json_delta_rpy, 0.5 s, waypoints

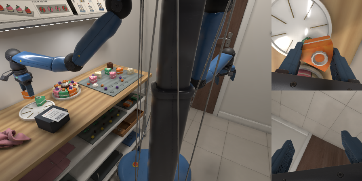R 281 -494 95, 21 -29 -93, 3 96 -29, 94. L 146 782 113, 1 1 -100, 59 81 1, 54. Base. Camera -695 181 603, 86 -4 -51, -5 -100 0

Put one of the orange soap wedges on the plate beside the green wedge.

{"right": {"position": {"x": 0.2, "y": -0.6, "z": -0.3}}, "left": {"position": {"x": -2.4, "y": 6.9, "z": -3.0}, "rotation": {"roll": -0.5, "pitch": 0.4, "yaw": 0.0}, "grip": 0.49}}
